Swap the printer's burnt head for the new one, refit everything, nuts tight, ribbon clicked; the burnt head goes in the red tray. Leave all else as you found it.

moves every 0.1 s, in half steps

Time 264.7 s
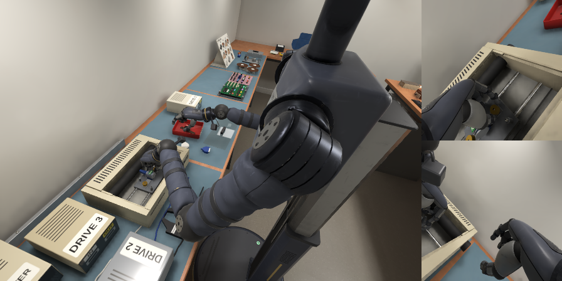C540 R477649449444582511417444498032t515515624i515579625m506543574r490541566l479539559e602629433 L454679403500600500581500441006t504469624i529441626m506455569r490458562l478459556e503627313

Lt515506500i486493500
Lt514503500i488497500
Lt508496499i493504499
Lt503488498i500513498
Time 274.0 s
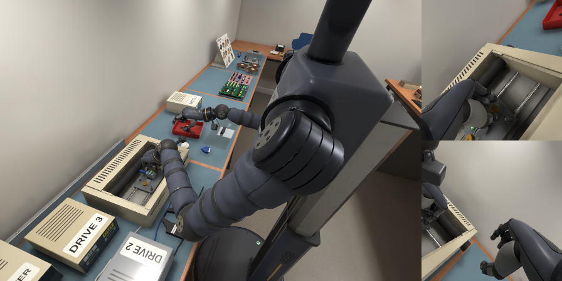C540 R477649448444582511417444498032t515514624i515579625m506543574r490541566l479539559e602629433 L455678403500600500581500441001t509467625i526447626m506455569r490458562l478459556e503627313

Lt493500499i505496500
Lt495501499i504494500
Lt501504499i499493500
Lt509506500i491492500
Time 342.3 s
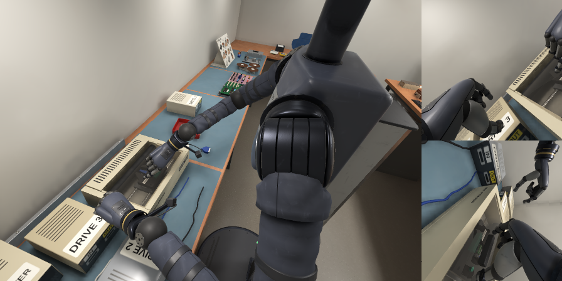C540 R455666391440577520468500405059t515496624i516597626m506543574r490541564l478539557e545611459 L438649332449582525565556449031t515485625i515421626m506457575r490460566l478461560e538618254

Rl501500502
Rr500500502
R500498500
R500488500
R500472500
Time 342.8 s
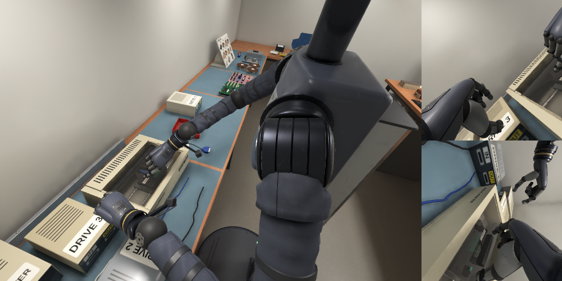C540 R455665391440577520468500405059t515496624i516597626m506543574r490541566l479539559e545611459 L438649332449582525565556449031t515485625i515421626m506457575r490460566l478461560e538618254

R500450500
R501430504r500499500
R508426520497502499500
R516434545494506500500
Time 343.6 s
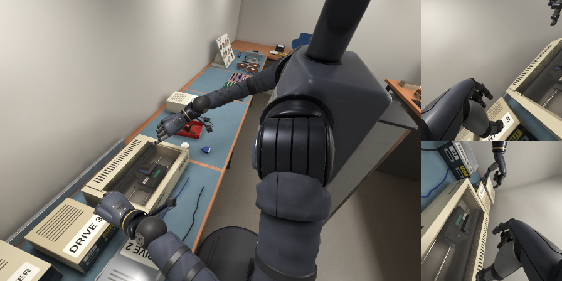C540 R464642416442580516448479417059t515496624i516597626m506543574r490540566l479539559e563600476 L438649332449582525565556449031t515485625i515421626m506457575r490460566l478461560e538618254

R541500605459548509500
R535508592458552507500
R529516581458554507500
R528522575458554507500
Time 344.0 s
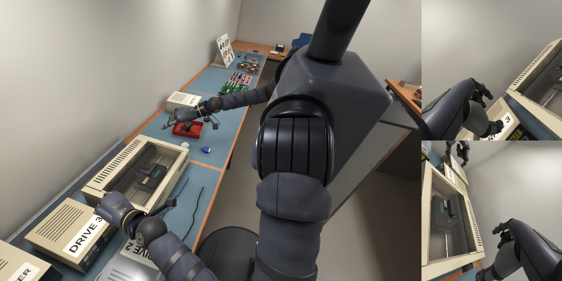C540 R472643436443581512425454453059t515496624i516597626m506543574r490540566l479539559e588605474 L438649332449582525565556449031t515485625i515421626m506457575r490460566l478461560e538618254

R526524569460554506500
R524526564462552506500
R519524548472542505500
R514520531484528501500
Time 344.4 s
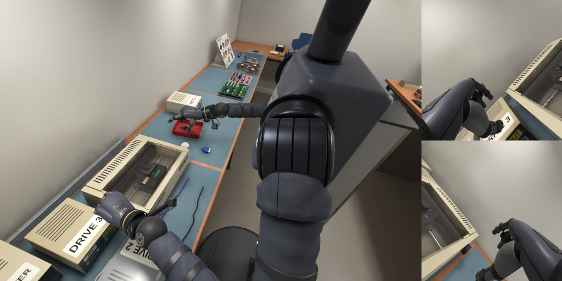C540 R476647447443582510418444493059t515496624i516597626m506543574r490540566l479539559e602617457 L438649332449582525565556449031t515485625i515421626m506457575r490460566l478461560e538618254

R507514515492514500500
hold
hold
hold
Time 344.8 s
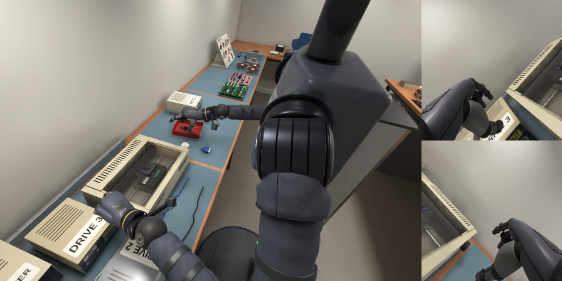C540 R477649449444582510418443497059t515496624i516597626m506543574r490540566l479539559e603619453 L438649332449582525565556449031t515485625i515421626m506457575r490460566l478461560e538618254

hold
hold
R499500498
hold
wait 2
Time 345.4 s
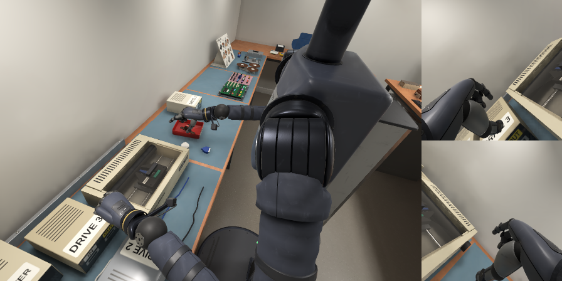C540 R477649448444582510418444497059t515496624i516597626m506543574r490540566l479539559e603619452 L438649332449582525565556449031t515485625i515421626m506457575r490460566l478461560e538618254

hold
hold
hold
hold
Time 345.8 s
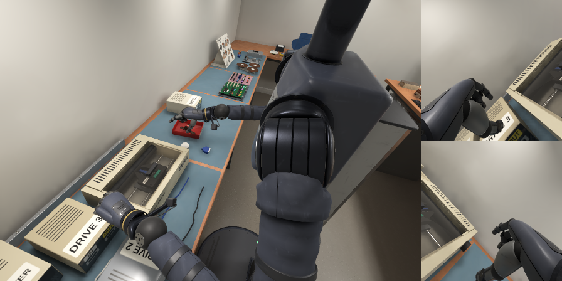C540 R477649448444582510418444497059t515496624i516597626m506543574r490540566l479539559e603619452 L438649332449582525565556449031t515485625i515421626m506457575r490460566l478461560e538618254

done
